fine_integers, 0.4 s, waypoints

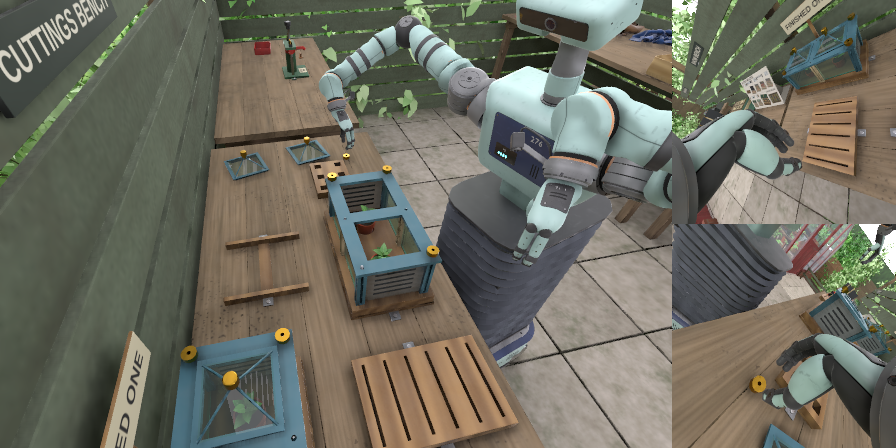R 335 -496 64, 0 0 -100, 8 100 0, 36, tips 13 15 104, 20 63 105, 6 64 105. L 429 258 293, 0 0 -100, -82 -57 0, 17, tips 13 -24 105, 20 -54 105, 5 -54 105. Base. Camera 846 443 690, -32 -65 -69, -89 45 -1
33481,-49563,6424,1277,31352,-1,3587,1293,1496,10441,1975,6297,10475,588,6390,10497,42860,25821,29338,-27788,14556,7,1707,1305,-2440,10489,1956,-5397,10485,539,-5418,10493,0,0,0

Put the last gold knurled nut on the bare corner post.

33488,-49383,3063,1272,31365,-106,2717,1296,2339,10342,1974,6065,10475,566,6058,10396,42879,25801,29336,-27803,14563,-7,1702,1303,-2451,10489,1954,-5403,10483,537,-5425,10490,-19,-9,-2
